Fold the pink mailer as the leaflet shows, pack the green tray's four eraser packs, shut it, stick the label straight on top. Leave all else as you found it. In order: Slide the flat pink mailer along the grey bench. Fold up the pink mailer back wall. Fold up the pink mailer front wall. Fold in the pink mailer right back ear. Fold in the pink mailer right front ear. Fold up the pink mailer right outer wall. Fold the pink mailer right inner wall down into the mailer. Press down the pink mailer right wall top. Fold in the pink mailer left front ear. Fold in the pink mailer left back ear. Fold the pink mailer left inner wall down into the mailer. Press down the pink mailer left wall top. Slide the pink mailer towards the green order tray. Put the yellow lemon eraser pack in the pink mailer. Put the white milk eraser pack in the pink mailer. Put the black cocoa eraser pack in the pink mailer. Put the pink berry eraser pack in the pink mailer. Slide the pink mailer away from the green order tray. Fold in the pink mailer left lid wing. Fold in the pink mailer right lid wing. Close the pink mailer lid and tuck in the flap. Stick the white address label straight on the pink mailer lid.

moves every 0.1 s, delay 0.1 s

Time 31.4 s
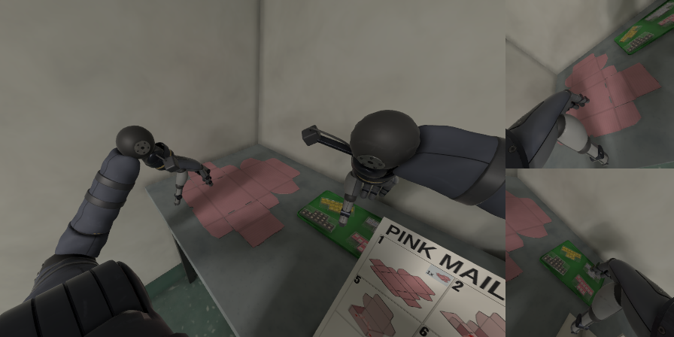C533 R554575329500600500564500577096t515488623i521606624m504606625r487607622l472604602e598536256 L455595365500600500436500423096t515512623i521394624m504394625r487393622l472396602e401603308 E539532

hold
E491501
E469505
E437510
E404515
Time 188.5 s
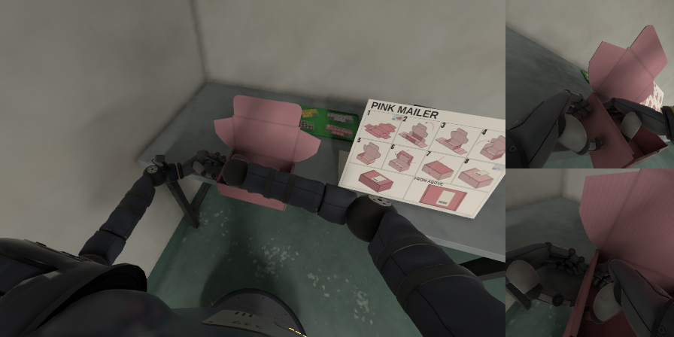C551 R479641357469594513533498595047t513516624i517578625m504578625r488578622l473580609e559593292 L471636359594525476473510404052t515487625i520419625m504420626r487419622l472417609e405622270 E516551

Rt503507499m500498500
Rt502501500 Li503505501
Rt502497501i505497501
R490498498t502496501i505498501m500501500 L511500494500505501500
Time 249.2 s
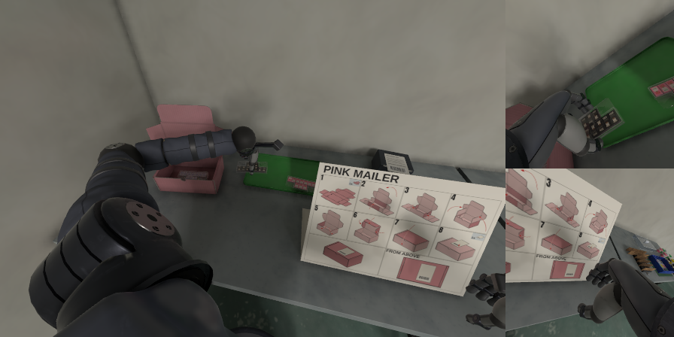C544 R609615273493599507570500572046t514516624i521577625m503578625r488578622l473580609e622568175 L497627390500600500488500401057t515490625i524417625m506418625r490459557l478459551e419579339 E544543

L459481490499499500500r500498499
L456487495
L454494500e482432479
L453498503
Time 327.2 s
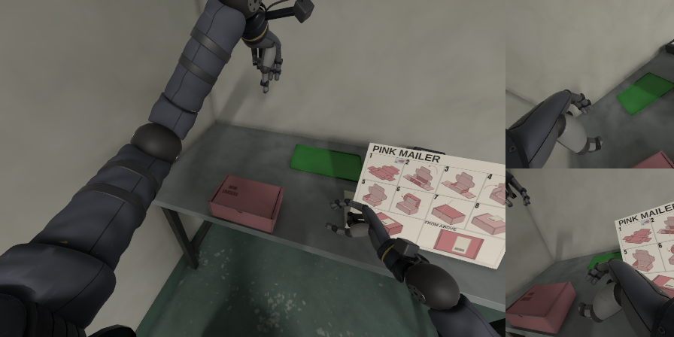C541 R557612330429547553545473585044t515517624i524577626m506576626r490541566l479539560e608619212 L511541386507598516463518409052t515487624i524420625m506420625r490460566l479461559e450557333 E517541

R558487506515515494500e495501481
R567485501518516492500e494502477
R573486493519516488500e493501474
R575486483518516484500e492500472
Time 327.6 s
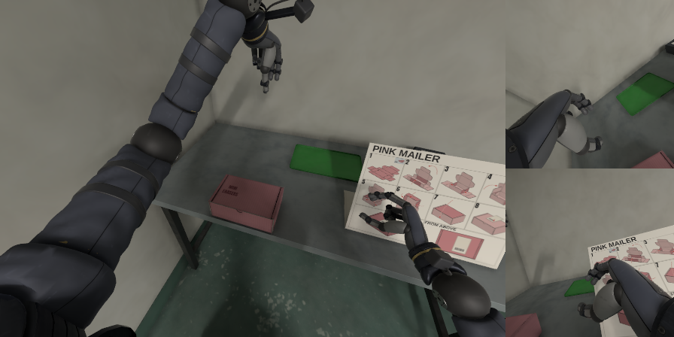C541 R579607333445540573556453568044t515517624i524577626m506576626r490541566l479539560e607619205 L511541386507598516463518409052t515487624i524420625m506420625r490460566l479461559e450557333 E517541

R573488474517514480500
R568491466514511477500
R561494460511509475500e491494470
R552499456506506474500e489494471
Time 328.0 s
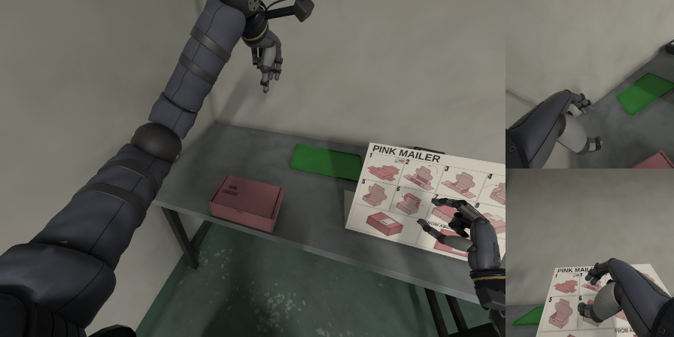C541 R615600321474531591547421540044t515517624i524577626m506576626r490541566l479539560e605617192 L511541386507598516463518409052t515487624i524420625m506420625r490460566l479461559e450557333 E517541

R543504455502503475500e490493472
R536507456498501477500e493491475
R530510459495500479500e494491478
R524511463494499482500e495491481 L500499500
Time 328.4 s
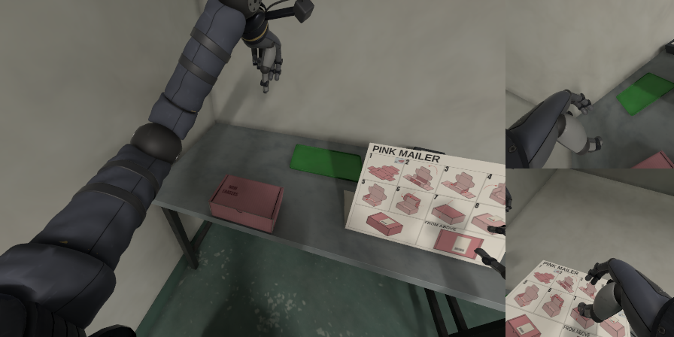C541 R633603302490537592517409538044t515517624i524577626m506576626r490541566l479539560e601613180 L511541386507598516463518409052t515487624i524420625m506420625r490460566l479461559e450557333 E517541

R518510469494499486500e496492485
R512508477494499490500e498493489
R507505486496499494500e499495493
R503502494e500498497
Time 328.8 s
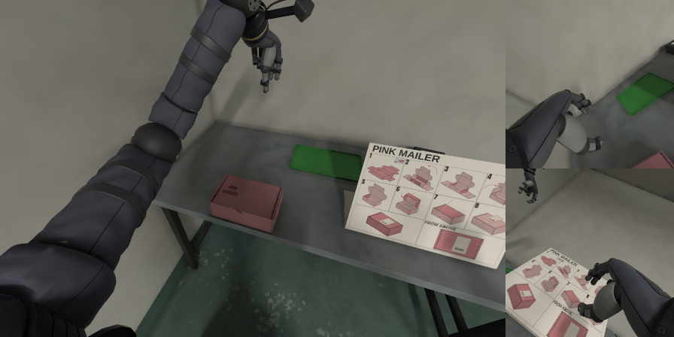C541 R640607290496546589499411546044t515517624i524577626m506576626r490541566l479539560e599610173 L511540386507598516463518409052t515487624i524420625m506420625r490460566l479461559e450557334 E517541

Re500500499
hold
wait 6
B500500499
B500500493
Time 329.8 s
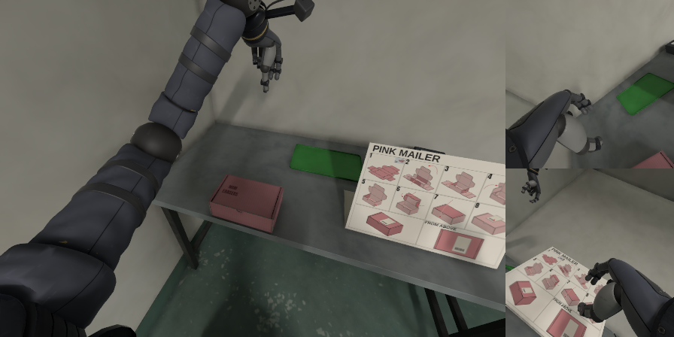C541 R641607289496547588498412547044t515517624i524577626m506576626r490541566l479539560e599609172 L511540386507598516463518409052t515487624i524420625m506420625r490460566l479461559e450557333 E517541

B501500483
B502500473
R502500499 L502500499 B502500465
B502500458
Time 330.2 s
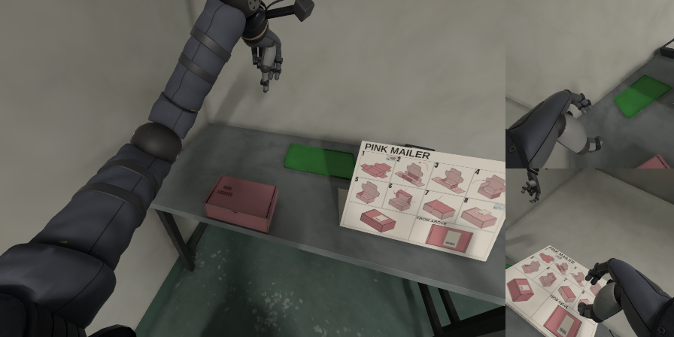C541 R641607289496547588498412547044t515517624i524577626m506576626r490541566l479539560e600609172 L511540386507598516463518409052t515487624i524420625m506420625r490460566l479461559e450557333 E518541

L501500499 B503500450
R500500498 B504500443
L501500500 B504500437
B504500432
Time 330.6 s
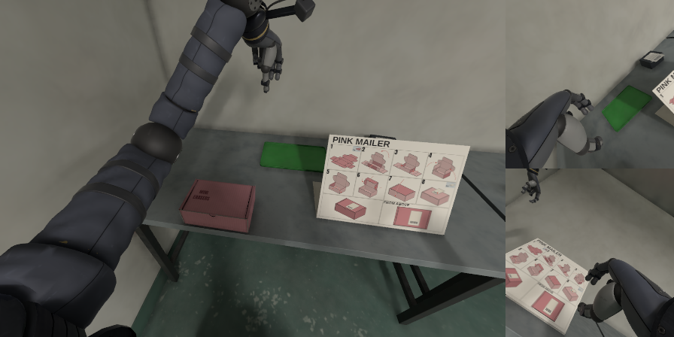C541 R641607289496547588498412547044t515517624i524577626m506576626r490541566l479539560e599609170 L511540385507598516463518409052t515487624i524420625m506420625r490460566l479461559e453557335 E517541

L501499500 B504500427
B504500423
B505500420
B505500418
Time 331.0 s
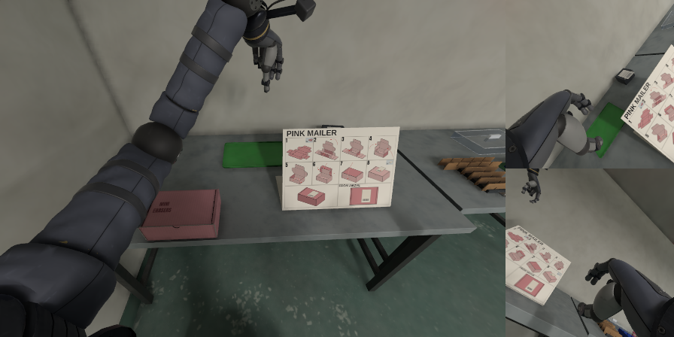C541 R641607288496547588498412547044t515517624i524577626m506576626r490541566l479539560e599609172 L512540385507598516463518409052t515487624i524420625m506420625r490460566l479461559e450557333 E517541

B505500416
L500500499 B505500416
R500499499500501500500 B505500417
B505500419
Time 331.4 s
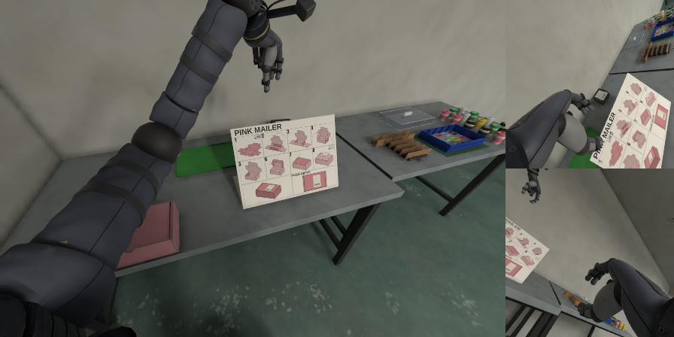C541 R641607288496547588498412547044t515517624i524577626m506576626r490541566l479539560e599609172 L512540385507598516463518409052t515487624i524420625m506420625r490460566l479461559e450557333 E517541

L500500500 B505500422
B504500425
B504500430
B504500436
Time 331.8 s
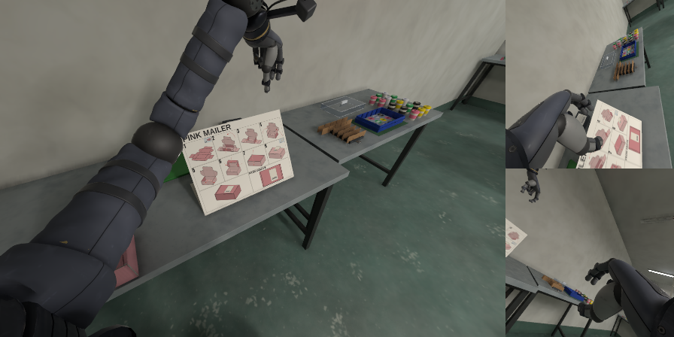C541 R641607288497547588499412547044t515517624i524577626m506576626r490541566l479539560e599609172 L512541385507598516463518409052t515487624i524420625m506420625r490460566l479461559e450557333 E517541

R499500500 B504500442
L498500501 B503500448
B503500456
B502500465
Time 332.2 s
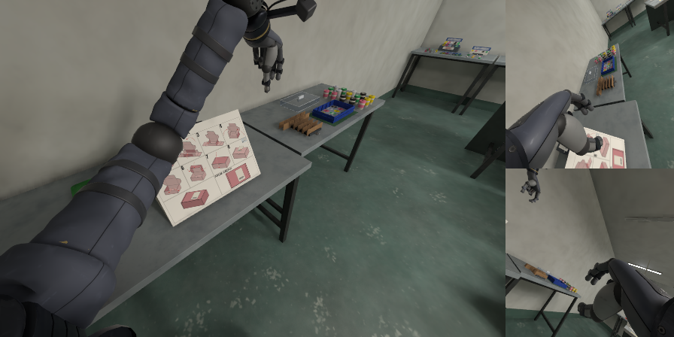C541 R641607288497547588499412547044t515517624i524577626m506576626r490541566l479539560e599609172 L512540385507598516463518409052t515487624i524420625m506420625r490460566l479461559e450557333 E517541

R499499501 L498500500 B502500473
B501500481
R499500501500499500500 L498500500 B501500490
R499500501 B503500498
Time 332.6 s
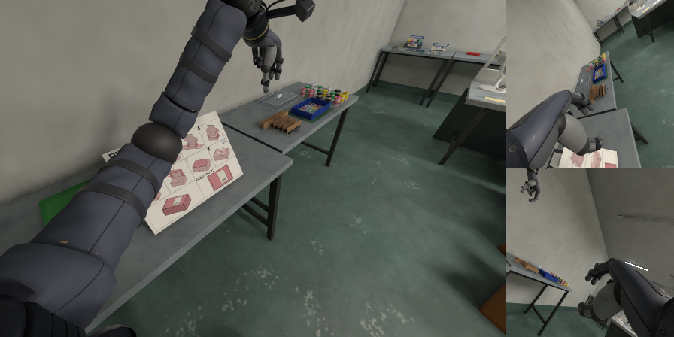C541 R641607289497547588499412547044t515517624i524577626m506576626r490541566l479539560e599609172 L511540386507598516463518409052t515487624i524420625m506420625r490460566l479461559e450557333 E517541

B509500502
B519500503
B529500503
R501502503499500500500 B538500503
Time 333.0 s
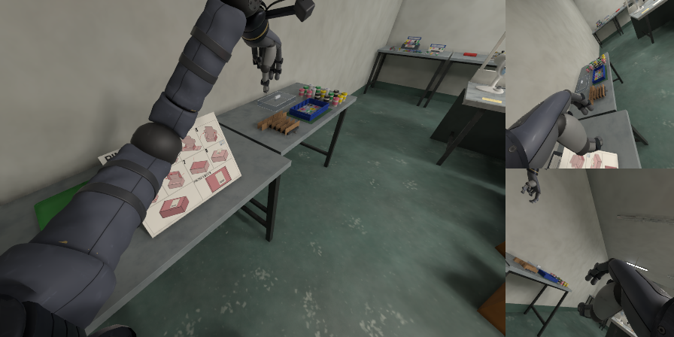C541 R641607289496546589498411546044t515517624i524577626m506576626r490541566l479539560e600609175 L511540386507598517463518409052t515487624i524420625m506420625r490460566l479461559e451557336 E517541

B546500504
B554500506
B560500507
L500501502 B564500508
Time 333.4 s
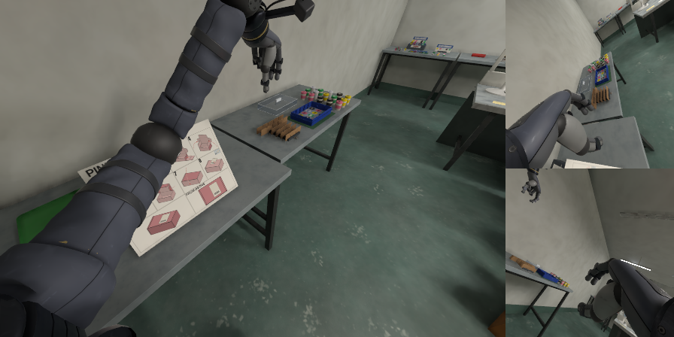C541 R641607289496547588498412547044t515517624i524577626m506576626r490541566l479539560e600609173 L511540386507598516463518409052t515487624i524420625m506420625r490460566l479461559e450557334 E517541

B567500509
B569501509
B569501509
L499500500 B568501508
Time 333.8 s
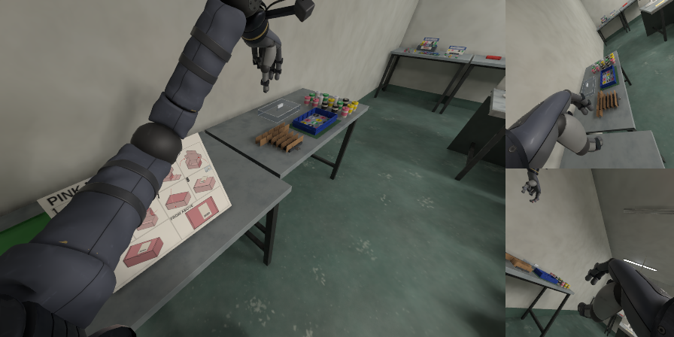C541 R641607289496547588498412547044t515517624i524577626m506576626r490541566l479539560e599609172 L511540386507598516463518409052t515487624i524420625m506420625r490460566l479461559e450557333 E517541

B565500506
B561500506
B555500507
B548500508
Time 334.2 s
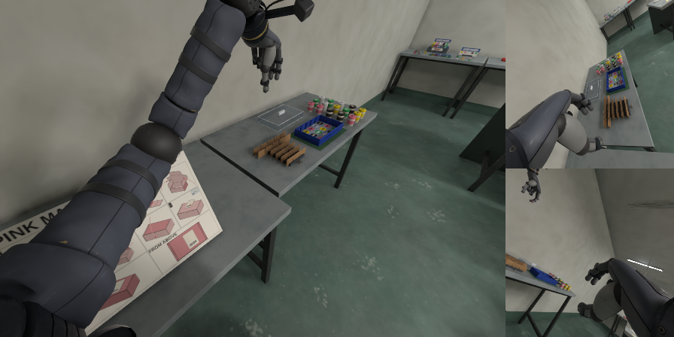C541 R641607289496547588498412547044t515517624i524577626m506576626r490541566l479539560e599609172 L511541385507598516463518409052t515487624i524420625m506420625r490460566l479461559e450557333 E517541

B540500506
B531500504
B521500503
B511500501
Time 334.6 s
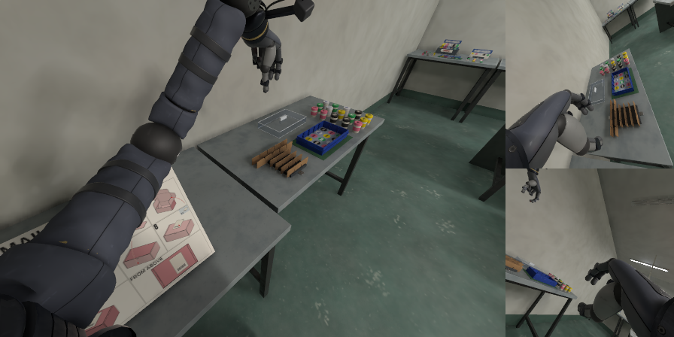C541 R641607289496547588498412547044t515517624i524577626m506576626r490541566l479539560e600609171 L511541385507598516463517409052t515487624i524420625m506420625r490460566l479461559e450557333 E517541

B503500502
B500500507
B499500516
B500500525
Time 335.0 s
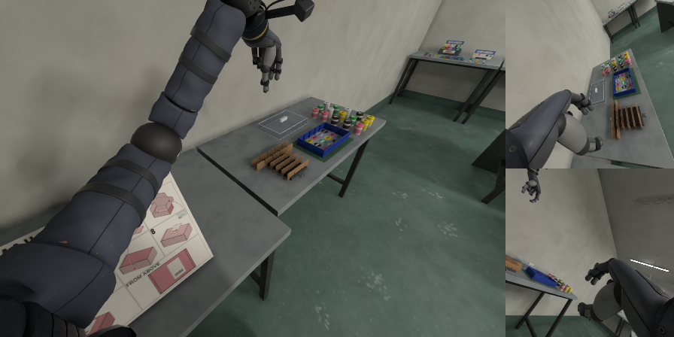C541 R641607289496547588498412547044t515517624i524577626m506576626r490541566l479539560e600609172 L511540385507598516463518409052t515487624i524420625m506420625r490460566l479461559e449557333 E517541

R499500502 L498501502 B500500533
R499500502 B500500540
B499500547
B499500553
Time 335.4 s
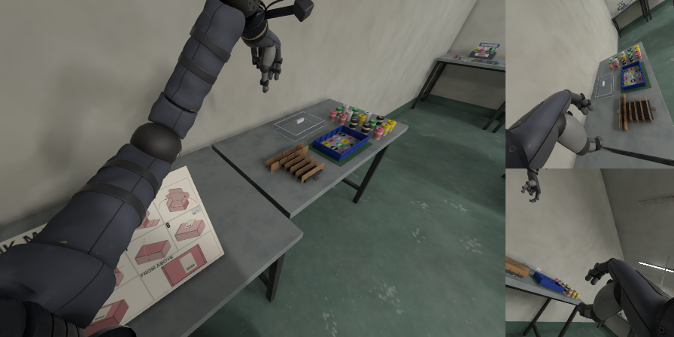C541 R640607289496547588498412547044t515517624i524577626m506576626r490541566l479539560e600609174 L511540385507598516463518409052t515487624i524420625m506420625r490460566l479461559e448557332 E517541

L499500500 B499500560
R499499501 B499500565
B499500570
B499500574
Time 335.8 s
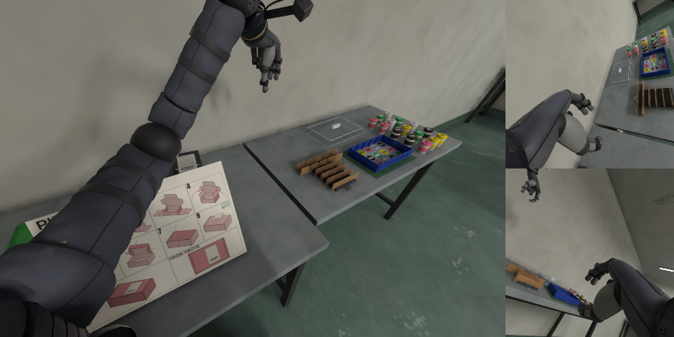C541 R640607289496547588498412547044t515517624i524577626m506576626r490541566l479539560e600609172 L511540386507598516463518409052t515487624i524420625m506420625r490460566l479461559e449557333 E517541

R500500500 L499499499 B499500578
B498500581
B498500583
B499500584
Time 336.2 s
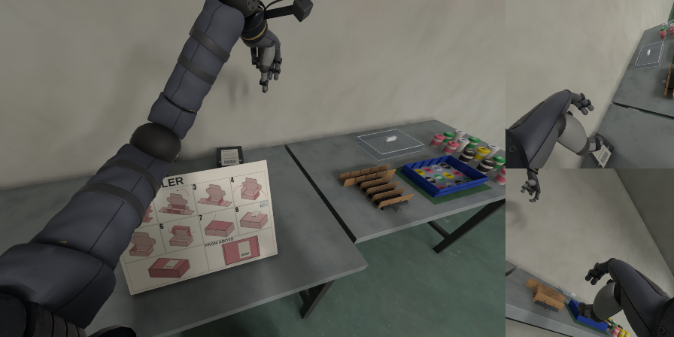C541 R640607289496547588498412547044t515517624i524577626m506576626r490541566l479539560e600609172 L510540386507598516463518409052t515487624i524420625m506420625r490460566l479461559e449557333 E517541

L499500500 B499500584
B499500584
B499500582
B499500580
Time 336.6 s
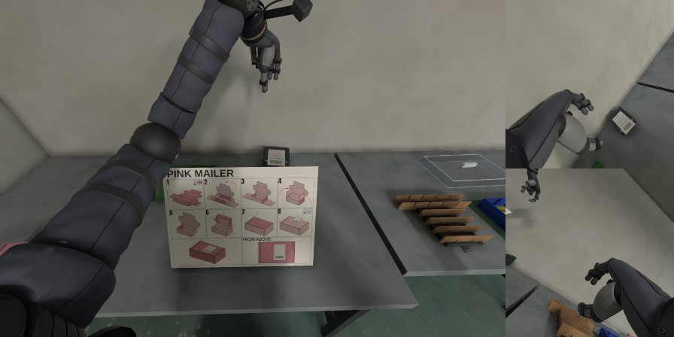C541 R640607289496547588498412547044t515517624i524577626m506576626r490541566l479539560e600609172 L510541386507598516463518409052t515487624i524420625m506420625r490460566l479461559e449557333 E517541

B498500577
B499500574
B499500569
B499500563
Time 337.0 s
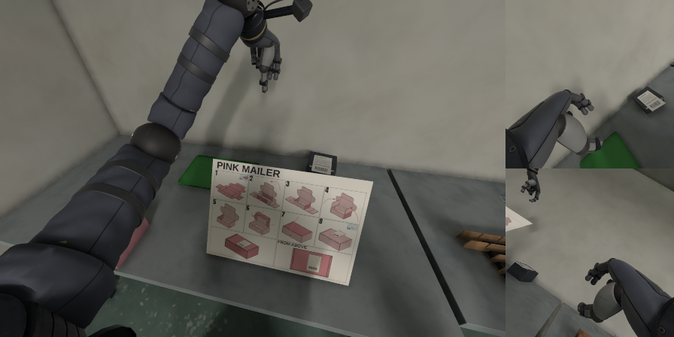C541 R641607290496547588498412547044t515517624i524577626m506576626r490541566l479539560e600609172 L510540386507598516463518409052t515487624i524420625m506420625r490460566l479461559e450557333 E517541

L501500499 B499500557
B499500552
R500500499 B499500545
R500500499 B499500537
